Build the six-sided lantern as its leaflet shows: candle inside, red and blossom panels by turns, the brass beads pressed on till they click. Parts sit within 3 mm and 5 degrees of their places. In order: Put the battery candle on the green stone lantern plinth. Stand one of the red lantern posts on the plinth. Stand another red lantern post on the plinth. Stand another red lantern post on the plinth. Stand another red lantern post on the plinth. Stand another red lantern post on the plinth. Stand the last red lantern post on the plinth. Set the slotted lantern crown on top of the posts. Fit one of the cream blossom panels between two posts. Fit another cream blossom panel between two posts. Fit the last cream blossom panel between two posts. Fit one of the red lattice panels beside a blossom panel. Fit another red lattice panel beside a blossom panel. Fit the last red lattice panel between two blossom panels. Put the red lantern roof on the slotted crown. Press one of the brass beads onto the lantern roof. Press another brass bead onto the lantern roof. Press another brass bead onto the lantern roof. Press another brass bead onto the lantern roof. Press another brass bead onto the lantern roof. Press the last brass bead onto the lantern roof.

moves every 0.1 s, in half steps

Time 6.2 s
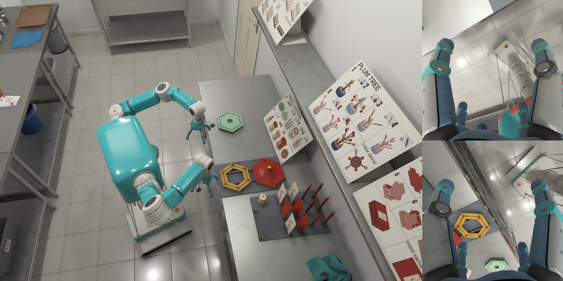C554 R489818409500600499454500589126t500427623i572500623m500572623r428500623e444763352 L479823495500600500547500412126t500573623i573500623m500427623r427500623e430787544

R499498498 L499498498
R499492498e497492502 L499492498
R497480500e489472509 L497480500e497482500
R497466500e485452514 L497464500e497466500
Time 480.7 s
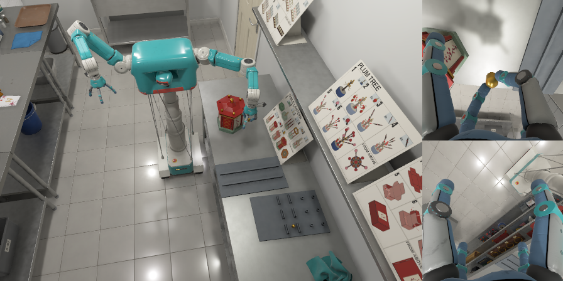C554 R334795551500600501599500516126t500427623i572500623m500572623r428500623e303732617 L559833532500600500589500454014t500514622i582500619m500487622r418500618e557788606

B449500501
B454500501
B460500501
B465500501
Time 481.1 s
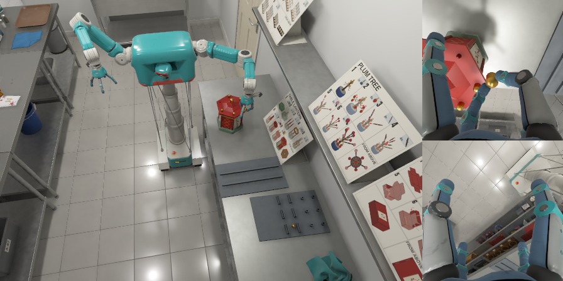C554 R331795572500600500599500516126t500427623i572500623m500572623r428500623e299732638 L556833553500600500589500454014t500514622i583500619m500487622r418500618e554788626

B472500500
B478500500
B484500500
B490500500
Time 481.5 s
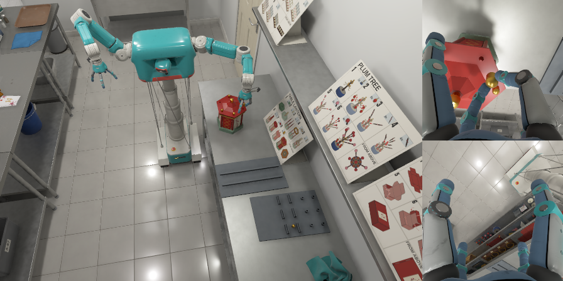C554 R329795584500600501599500516126t500427623i572500623m500572623r428500623e298732648 L554833565500600500589500454014t500514622i583500619m500487622r418500618e552788637

hold
hold
L500502500
L500522513
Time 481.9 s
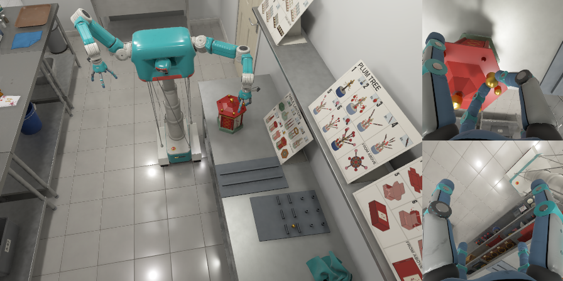C554 R329795584500600501599500516126t500427623i572500623m500572623r428500623e298732649 L554834566500600500589500454014t500514622i583500619m500487622r418500618e552788638

L499544526
L501550524
L501542514
L499524506
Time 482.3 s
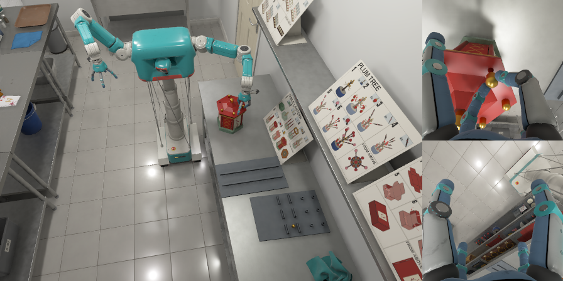C554 R329795585500600501599500516126t500427623i572500623m500572623r428500623e298732649 L554844570500600500589500454014t500514622i582500619m500487622r418500618e554792642

hold
hold
hold
hold
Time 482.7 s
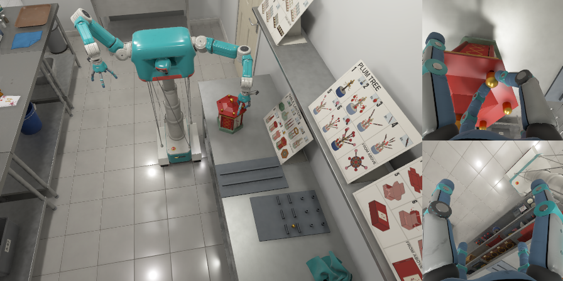C554 R329795585500600501599500516126t500427623i572500623m500572623r428500623e298732649 L554845570500600500589500454014t500514622i582500619m500487622r418500618e554792642

hold
L498498501
L500502503
L500504503
L500504503
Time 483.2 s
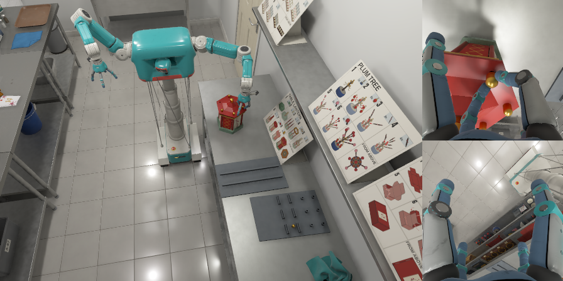C554 R329795585500600501599500516126t500427623i572500623m500572623r428500623e298732649 L554846570500600500589500454014t500514622i582500619m500487622r418500618e554792642

L498504501
L498504501
L500504503
L500504503
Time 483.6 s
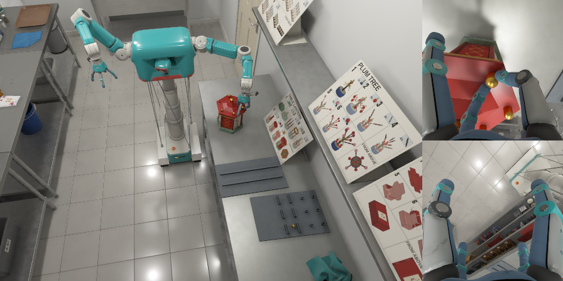C554 R329795585500600501599500516126t500427623i572500623m500572623r428500623e298732649 L554848570500600500589500454014t500514622i582500619m500487622r418500618e554793642

L500504500
L500506500
hold
L500502503
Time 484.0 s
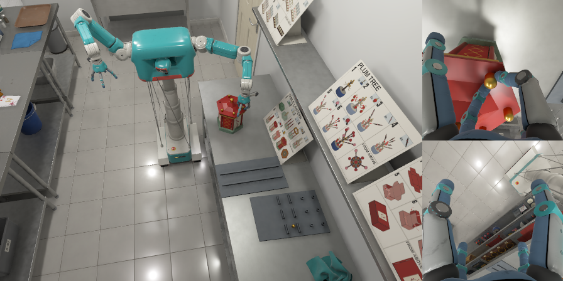C554 R329795585500600501599500516126t500427623i572500623m500572623r428500623e298732649 L554849570500600500589500454012t500513622i582500619m500488621r418500618e554793642

L500502503
hold
L500502500t500497499
Lt500496499i498500501m500506498r501500501
Lt500495499i497500501m500508497r503500502
Lt500495498i496500502m500509496
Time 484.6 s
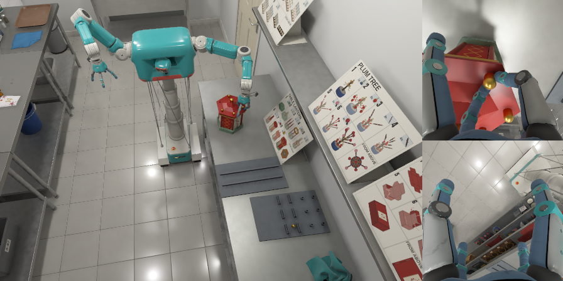C554 R328795585500600501599500516126t500427623i572500623m500572623r428500623e298732649 L554849570500600500589500454010t500512622i580500619m500488622r419500619e554794642

Lt500494497i496500502m500511494r505500503
L500500503t500497498i499500501m500505497r501500501
L500498503t500501500i502500499m500499500r498500499
L500496503t500502500m500498500
Lt500503500m500497500
L500490500t500503500m500497500
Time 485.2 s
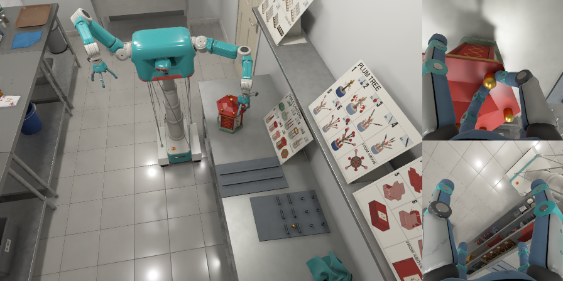C554 R329795585500600501599500516126t500427623i572500623m500572623r428500623e298732649 L553849570500600500589500454014t500514622i580500620m500487622r419500619e554794642

L500480500
L501470502
L500466503t500501500i504500498r496500498
L498472501t500502501i509500494m500498501r491500494
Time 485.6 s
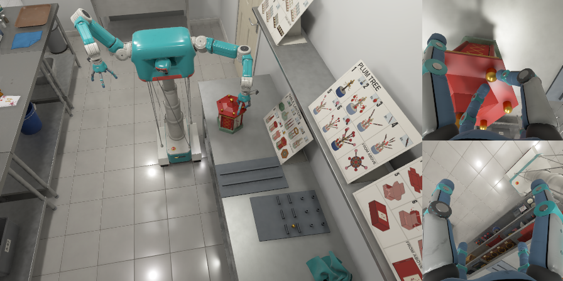C554 R329795585500600501599500516126t500427623i572500623m500572623r428500623e298732649 L554845570500600500589500454018t500516622i581500619m500485622r418500619e554791642

Li511500493m500497501r489500492
Lt500502501i511500492r490500493
L501498502i508500494r493500494
hold
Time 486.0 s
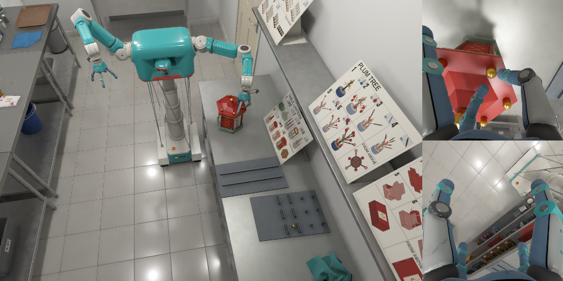C554 R329795585500600501599500516126t500427623i572500623m500572623r428500623e298732649 L554842570500600500589500454023t500518623i593500611m500482623r406500610e554791642

Li503500497r498500498
Lt500496500m500503500
Lt500495500m500504500
hold
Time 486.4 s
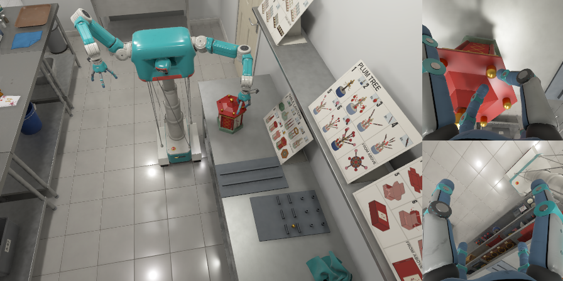C554 R329795585500600501599500516126t500427623i572500623m500572623r428500623e298732649 L554842570500600500589500454019t500516623i594500611m500483623r406500611e554791642

Lt500495500m500504500
Lt500495500m500504500
Lm500504500
Lt500495500m500504500
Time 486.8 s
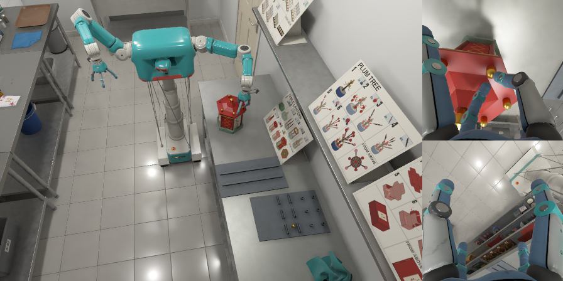C554 R329795585500600501599500516126t500427623i572500623m500572623r428500623e298732649 L554842570500600500589500454009t500510623i593500611m500488623r406500611e554791642

Lt500495500m500504500
Lt500495500m500505500
Lt500495500m500505500
L498502501t500497500m500505500
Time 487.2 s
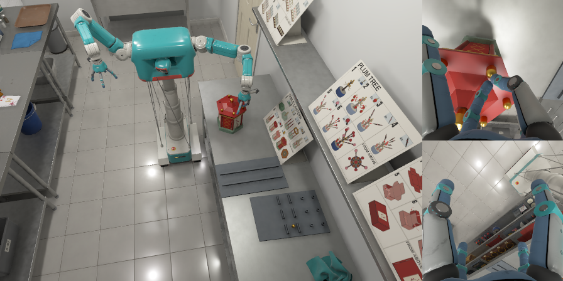C554 R329795585500600501599500516126t500427623i572500623m500572623r428500623e298732649 L554842570500600500589500454000t500505623i593500611m500492623r406500611e554791642

L498508501m500505500
L501512502t500489493i502500498m500516490r499500499
L501512502t500482488i498500501m500525482r503500502
L500518503t500477483i497500502m500531473r504500503
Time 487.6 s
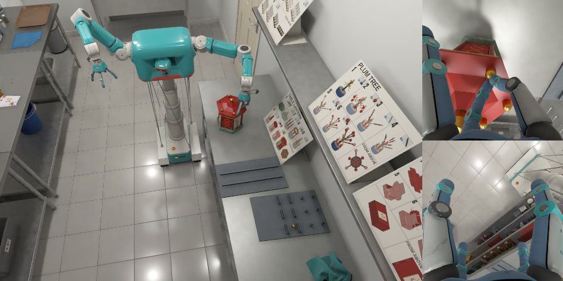C554 R328795585500600501599500516126t500427623i572500623m500572623r428500623e298732649 L554843570500600500589500454000t500503623i592500612m500493624r407500611e554792642

L500522503t500482488m500527480
L501526502t500486492i501500499m500521486
L501528502t500489493i504500497r497500498
L502530503t500488492m500522485r496500497
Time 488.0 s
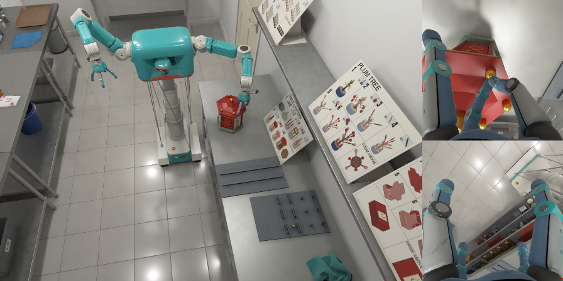C554 R328795585500600501599500516126t500427623i572500623m500572623r428500623e298732649 L553844570500600499589499454000t500501622i587500616m500493624r413500616e554792642

L502532503t500487491m500523484
Lt500486490m500524483
Lt500485490m500525482
L502534503t500485489m500526481
Lt500484489i501500499m500527480
Lt500483488m500528479
Lt500482487m500529477
Lm500530476r499500499
Lt500481486m500531475
Lt500480485i502500498m500532474
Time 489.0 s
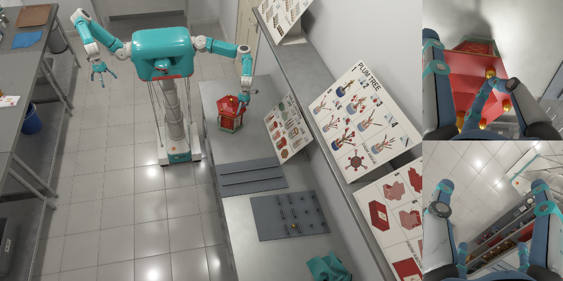C554 R328795585500600500599500516126t500427623i572500623m500572623r428500623e298732649 L553844570500600499589499454000t500501622i588500615m500493623r412500615e554792642

Lt500479484m500533472
Lt500479483m500533471
Lt500478483i502500498m500534470r498500498
Lt500477481m500535468
Lm500536467
Lt500476480m500536466r498500498
L504528505503502500500r496500497
L509498508503506500500t500486487m500527477r493500495
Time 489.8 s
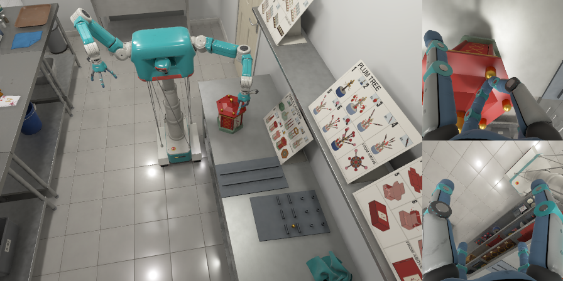C554 R328795585500600501599500516126t500427623i572500623m500572623r428500623e298732649 L553844570500600499588499453000t500501622i585500617m500493623r415500617e554792642

L515468516503510500500t500505497i509500493m500504493r495500496
L529460528500520500500t500520502i508500494m500486500r491500493
L537476545500530500500t500520502i507500495m500483501
L543490550500534500500t500516503m500484503r494500495
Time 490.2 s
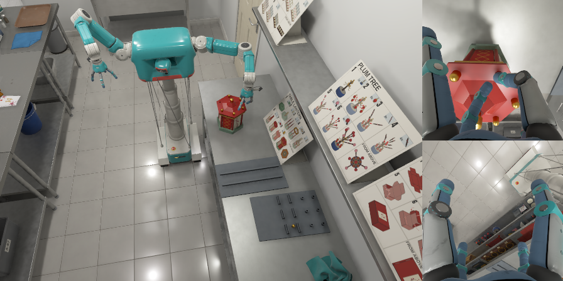C554 R328795585500600501599500516126t500427623i572500623m500572623r428500623e298732649 L559839576500600500581500441015t500515622i591500613m500487622r407500611e556788648

L546496548500534500500i503500497
L545496546502534499500i504500497
L545494549502536499500i504500496
L543494550500536500500
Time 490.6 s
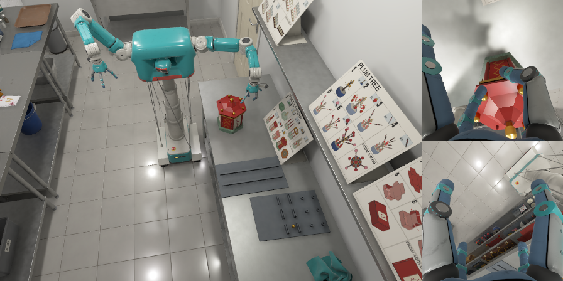C554 R329795584500600501599500516126t500427623i572500623m500572623r428500623e298732649 L569838587501600501562501421031t500522623i594500610m500478623r404500609e558785658

L545496549500534500500
L542496546500532500500
L539496541500530500500
L531496534500526500500
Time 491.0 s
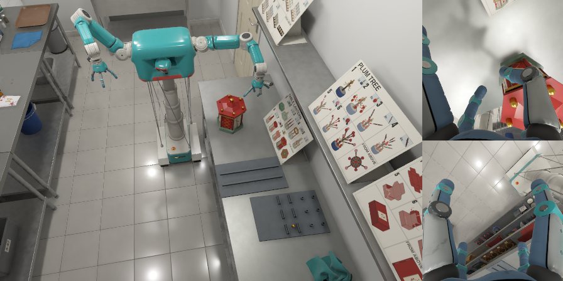C554 R329795585500600501599500516126t500427623i572500623m500572623r428500623e298732649 L578837597501600501540501409031t500522623i596500608m500478623r404500609e559782666

L521496524500518500500
L513496513
L504498505502502499500
hold
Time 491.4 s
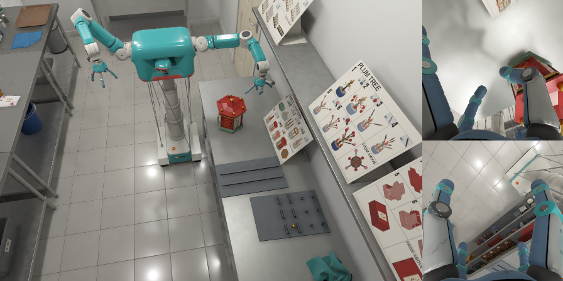C554 R329795585500600501599500516126t500427623i572500623m500572623r428500623e298732649 L582837600501600501533501405031t500522623i596500608m500478623r404500609e559780668

L498498501500500500500
hold
L500498500 B502500500
B507500500
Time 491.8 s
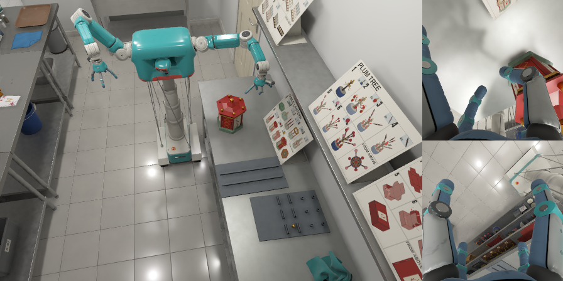C554 R329795585500600501599500516126t500427623i572500623m500572623r428500623e298732648 L582837600501600501533501405031t500522623i596500608m500478623r404500609e559781668

B513500500
B519500500
B524500500
B528500500
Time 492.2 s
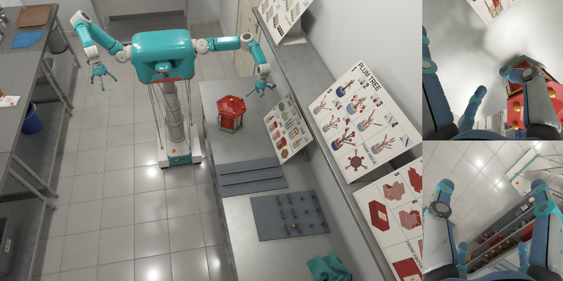C554 R330795576500600501599500516126t500427623i572500623m500572623r428500623e299732641 L583837592501600501533501405031t500522623i596500608m500478623r404500609e560781660

B533500500
B539500500
B544500500
B548500500
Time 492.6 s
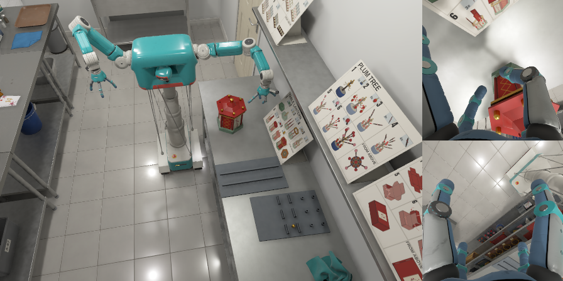C554 R332795563500600500599500516126t500427623i572500623m500572623r428500623e302732624 L585837578501600501533501405031t500522623i596500608m500478623r404500609e563781643

B551500501
B555500501
B559500501
B562500501
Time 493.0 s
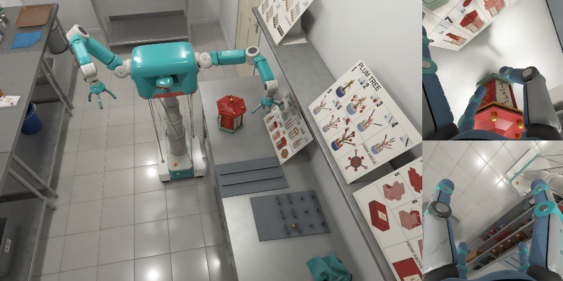C554 R336795539500600501599500516126t500427623i572500623m500572623r428500623e306732600 L589837555501600501533501405031t500522623i596500608m500478623r404500609e567781619

B565500501
B567500501
B569500501
B570500501
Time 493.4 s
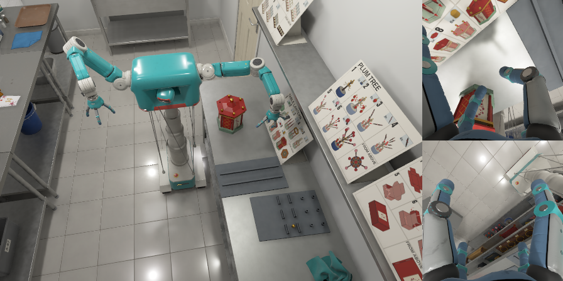C554 R341795506500600501599500516126t500427623i572500623m500572623r428500623e310732571 L594837522501600501533501405031t500522623i596500608m500478623r404500609e572781590

B572500501
B573501501
B572501501
B573501499
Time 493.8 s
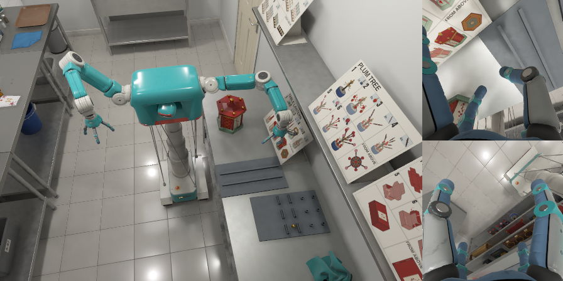C554 R347795474500600501599500516126t500427623i572500623m500572623r428500623e315732538 L600837491501600502533501406031t500522623i596500608m500478623r404500609e577781559

L499496506 B573500498
B572500499
B569500499
B568500499
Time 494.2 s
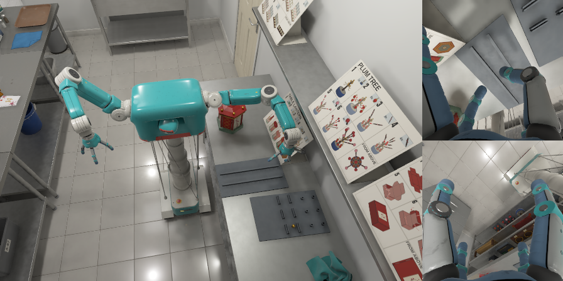C554 R352795442500600501599500516126t500427623i572500623m500572623r428500623e321732507 L605837459501600501533501406031t500522623i596500608m500478623r404500609e582781527

B565500499
B564500499
B560500499
B557500499
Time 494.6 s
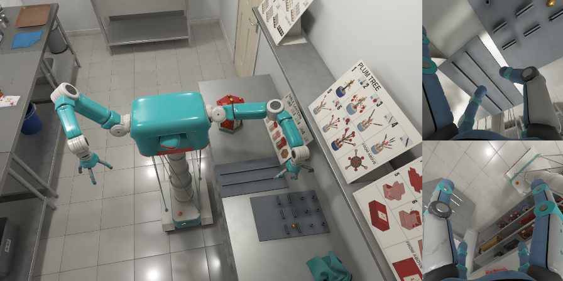C554 R357795415500600501599500516126t500427623i572500623m500572623r428500623e325732479 L609837432501600501533501406031t500522623i596500608m500478623r404500609e587781500

B554500499
B550500499
B546500499
B541500499
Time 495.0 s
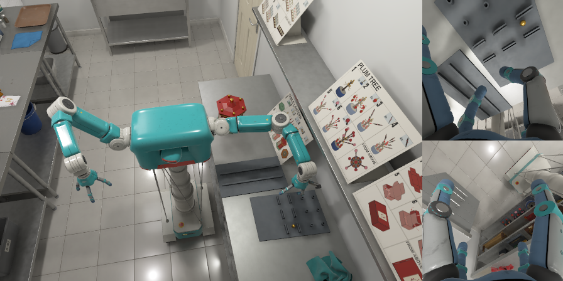C554 R360795393500600501599500516126t500427623i572500623m500572623r428500623e329732457 L613837410501600501533501406031t500522623i596500608m500478623r404500609e590781478

B537500499
B531500499
B526500500
B522500500
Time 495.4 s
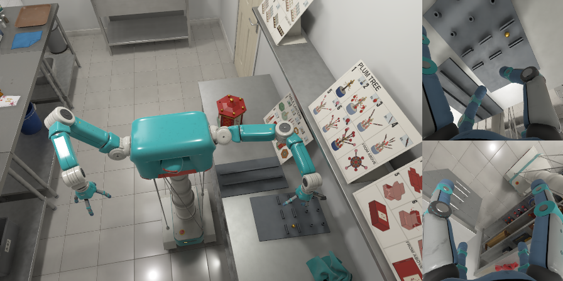C554 R363795378500600501599500516126t500427623i572500623m500572623r428500623e331732443 L615837395501600501533501406031t500522623i596500608m500478623r404500609e593781464

B516500500
B510500500
B505500500
hold
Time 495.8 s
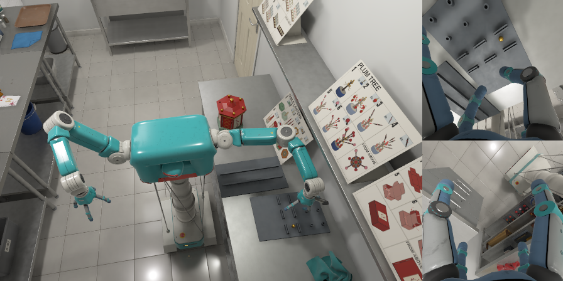C554 R363795373500600501599500516126t500427623i572500623m500572623r428500623e332732438 L616837390501600502533501406031t500522623i596500608m500478623r404500609e593781458

hold
hold
hold
L501522494
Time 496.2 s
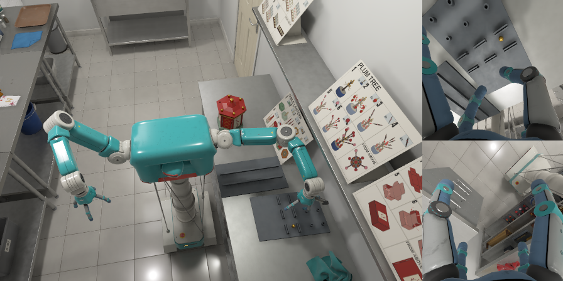C554 R363795374500600501599500516126t500427623i572500623m500572623r428500623e332732438 L616837390501600501533501406031t500522623i596500608m500478623r404500609e593781458

L503548488
L507568482
L506578478498500501500
L506586478
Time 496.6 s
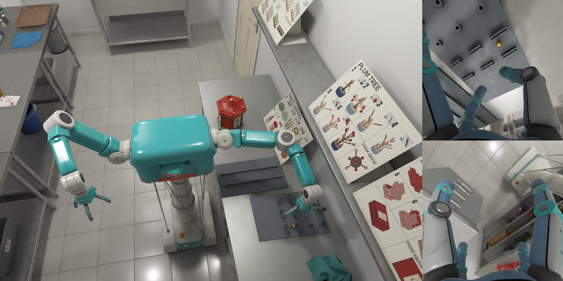C554 R363795374500600501599500516126t500427623i572500623m500572623r428500623e332732438 L617851387500600501533501406031t500522623i596500608m500478623r404500609e594788454

L504588479497498500500
L504588482
L505586486
L501582492
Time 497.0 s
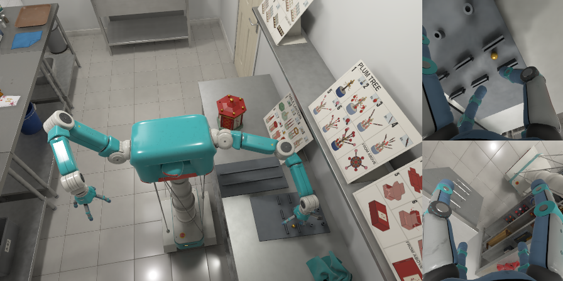C554 R363795374500600501599500516126t500427623i572500623m500572623r428500623e332732438 L618871383500600500534500406031t500522623i596500608m500478623r404500609e593799447

L499572496
L500556500
L500540500
L501520502
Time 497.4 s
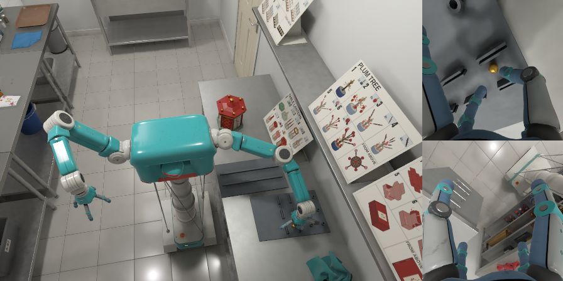C554 R363795374500600501599500516126t500427623i572500623m500572623r428500623e332732438 L618885382500600500534500406031t500522623i596500608m500478623r404500609e591806444

hold
hold
hold
hold
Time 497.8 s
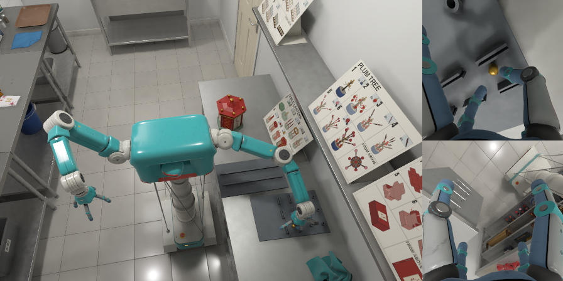C554 R363795374500600501599500516126t500427623i572500623m500572623r428500623e332732438 L618886382501600500534500406031t500522623i596500608m500478623r404500609e591807444

L498516501
L498534501
L498538501500500503500
L499530498
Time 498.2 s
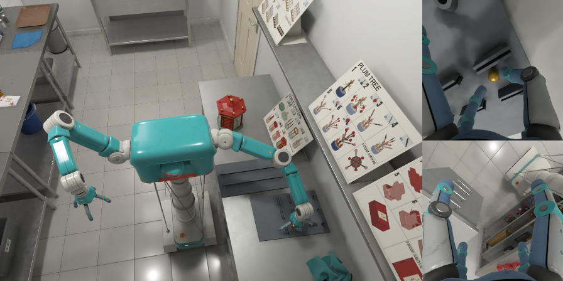C554 R363795374500600501599500516126t500427623i572500623m500572623r428500623e332732438 L618892382500600500534500406031t500522623i596500608m500478623r404500609e590810442

L497516500
hold
hold
hold
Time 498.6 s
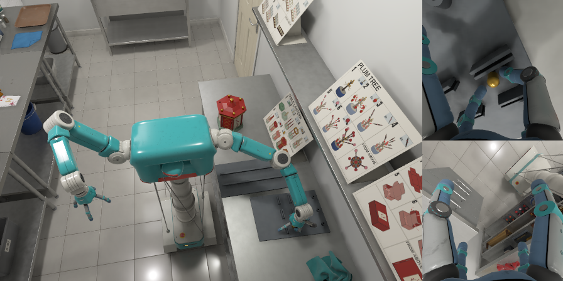C554 R363795374500600501599500516126t500427623i572500623m500572623r428500623e332732438 L618894382499600500534500406031t500522623i596500608m500478623r404500609e590812442

Lt500496500m500504500
Lt500489500m500511500
Lt500497499i499500501m500505498
Lt500498500i500500501m500503500
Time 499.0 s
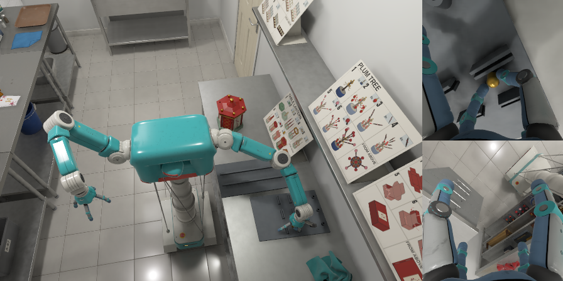C554 R363795374500600501599500516126t500427623i572500623m500572623r428500623e332732438 L618894382499600500534500406018t500515623i596500608m500484623r404500609e590812442

Lt500498500m500502500
Lt500494498i499500501m500507498r501500500
Lt500498500i499500500m500502500r500500499
Lt500499499m500502499
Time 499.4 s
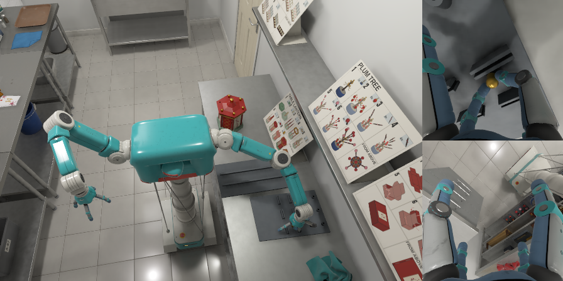C554 R363795374500600501599500516126t500427623i572500623m500572623r428500623e332732438 L618894382499600500534500406015t500514623i594500610m500486623r405500609e590812442

Lt500495498i501500499m500507497r501500501
Lt500491495i498500501m500513493r502500502
L500492500t500490495i496500503m500514492r504500504
L499466498i495500504m500513493r505500504
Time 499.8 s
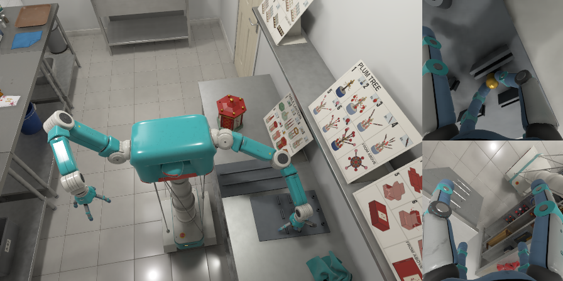C554 R363795374500600501599500516126t500427623i572500623m500572623r428500623e332732438 L618894382499600500534500406012t500513622i590500614m500487622r406500610e590812442

L492440496500498500500i496500503r505500504
L471426482500490500500r505500504
L446426466500482500500i499500501r506500504
L433428458500478500500
